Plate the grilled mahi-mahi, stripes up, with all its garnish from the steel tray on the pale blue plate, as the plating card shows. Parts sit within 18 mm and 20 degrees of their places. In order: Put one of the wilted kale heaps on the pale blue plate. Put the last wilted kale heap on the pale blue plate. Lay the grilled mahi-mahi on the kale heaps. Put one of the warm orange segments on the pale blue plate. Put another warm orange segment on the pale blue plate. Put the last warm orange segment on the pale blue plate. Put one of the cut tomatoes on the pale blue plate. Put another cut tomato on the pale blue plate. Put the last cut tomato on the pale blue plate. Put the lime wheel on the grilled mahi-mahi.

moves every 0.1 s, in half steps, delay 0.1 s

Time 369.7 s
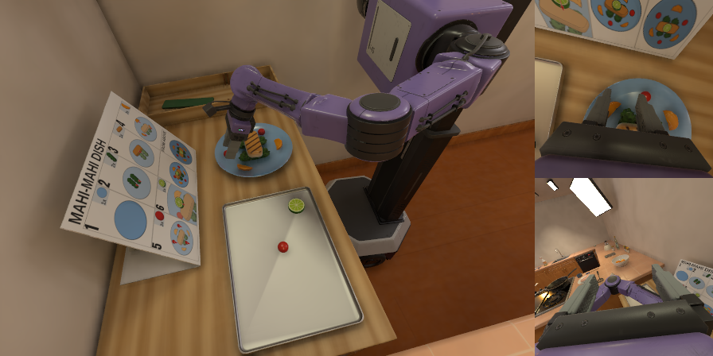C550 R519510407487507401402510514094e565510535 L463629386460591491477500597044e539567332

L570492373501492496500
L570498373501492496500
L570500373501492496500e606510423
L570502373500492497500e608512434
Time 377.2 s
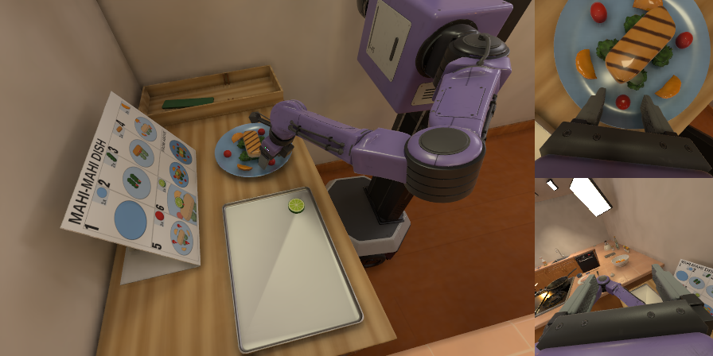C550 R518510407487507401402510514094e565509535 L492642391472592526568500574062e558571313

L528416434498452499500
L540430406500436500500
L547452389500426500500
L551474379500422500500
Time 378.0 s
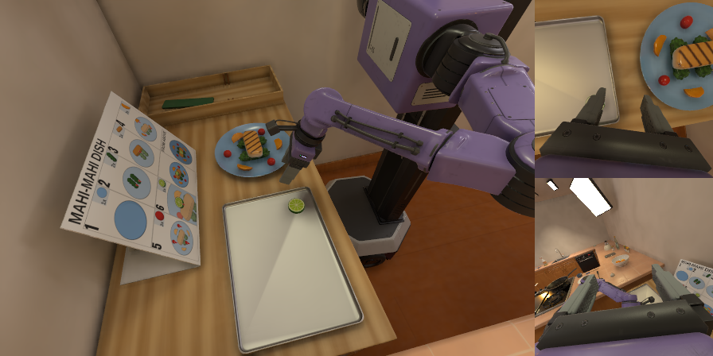C550 R519510407487507401402510514094e565509535 L504628361462592503507500600062e584567303

L540538413498450499500
L527534445498468499500
hold
hold
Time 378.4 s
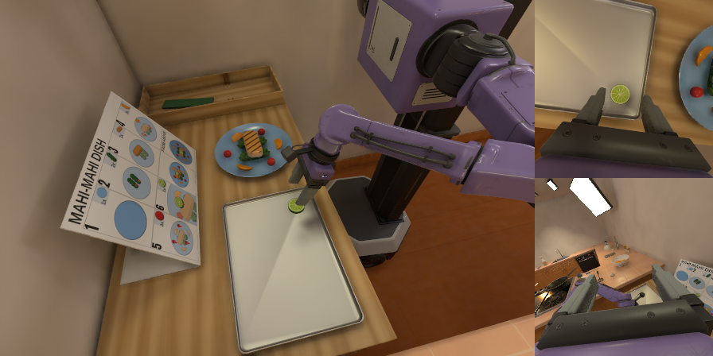C550 R519510407487507401402510514094e565509535 L510633348463593493481500598062e596569302

hold
hold
hold
L491530499
L482558497500502500500
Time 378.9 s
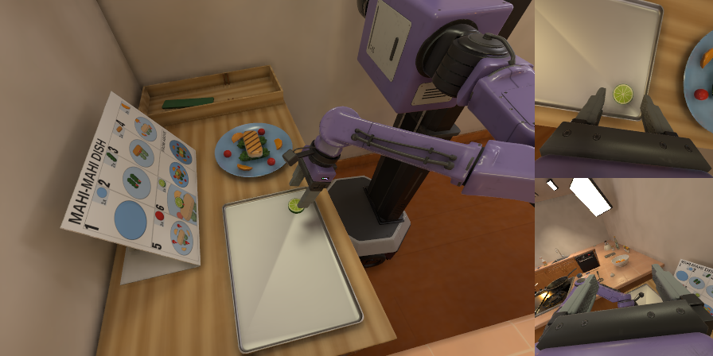C550 R519510407487507401402510514094e565509535 L511634347463593492479500598062e597569302

L482570497
L487564498
L494542498
hold
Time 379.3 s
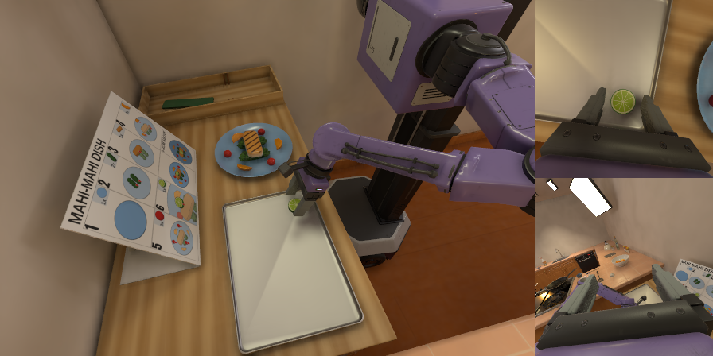C550 R518510407487507401402510514094e565509535 L508644347463593492480500598062e592569302

L500508500
hold
hold
hold
L500500500500500500480
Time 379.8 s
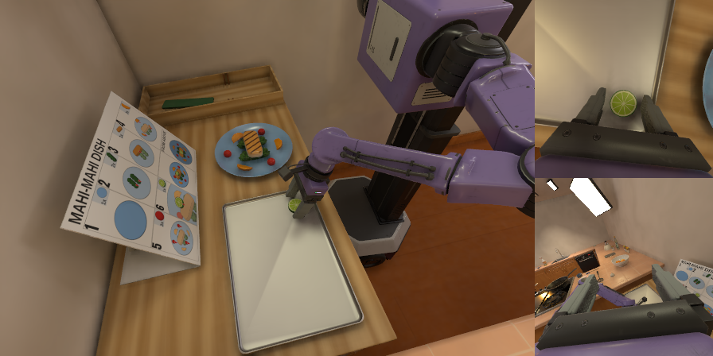C550 R519510407487507401402510514094e565509535 L508645347463593492480500598062e591570302

hold
hold
hold
hold
hold
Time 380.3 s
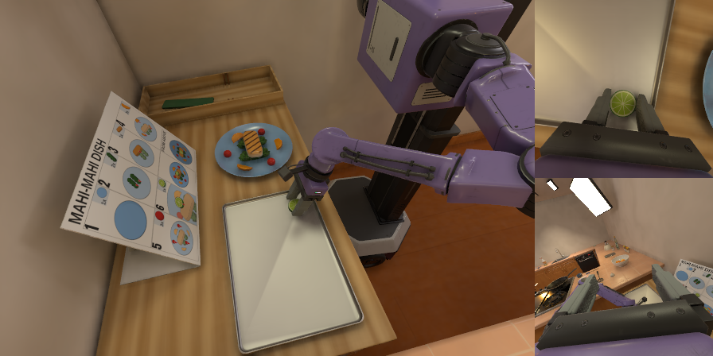C550 R519510407487507401402510514094e565509535 L508645347463593492480500598044e591570302

L500494503
L498466506500502500500
L491432516500504500500
L477412543500508500500
Re502500501 L461408573500514500500e437488509
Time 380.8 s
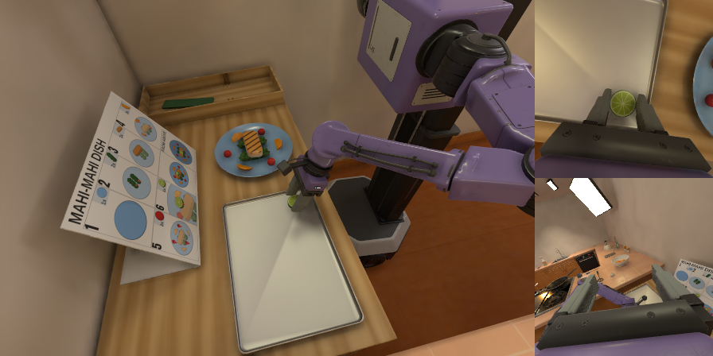C550 R519510407487507401402510514094e565509535 L507640348463593493481500598044e592569302

L447426602500518500500
L437446620500520500500
L432466631500522500500
L430480637500524500500
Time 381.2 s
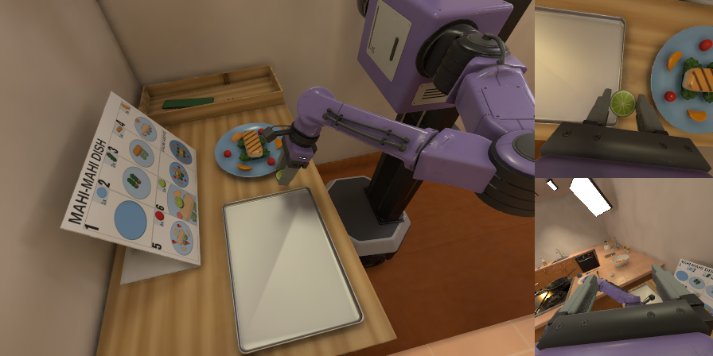C550 R519510407487507401402510514094e565509535 L499628363462593496490500599044e579567304

L430490639500524500500
L429496641502524501500
L427500640502524501500
L430506637502522501500
